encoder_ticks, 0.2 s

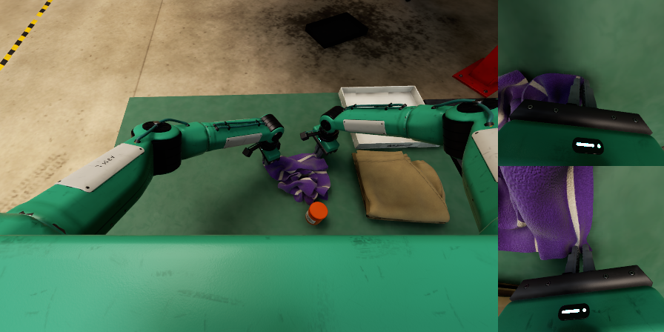R joints 69 30 -116 63 87 -49 -75, 640 -285 800, 1 0 -100, 92 39 1, 8. L joints 58 -4 -100 47 70 -64 -8, 602 -70 799, 0 0 -100, 91 41 0, 6. Torso joints 828. Base. Head 0 60. Camera 123 -2 1602, 49 0 -87, 0 -100 0
2830,2394,733,2763,3043,1491,1197,8,2712,2002,916,2581,2841,1320,1961,6,828,0,0,2048,2048,2733

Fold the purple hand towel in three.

2849,2410,734,2796,3035,1476,1211,5,2729,2019,916,2624,2843,1303,1983,7,829,0,0,2048,2048,2733
